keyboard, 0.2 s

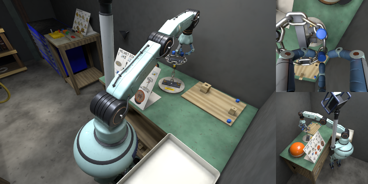R 312 477 948, 0 100 7, 80 -4 59, 36, tips 0 -27 132, 22 12 131, -23 13 132. Base. Camera 738, -1 66 75, 100 1 0

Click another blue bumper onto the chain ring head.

> r1 x1 thumb 0 0 1
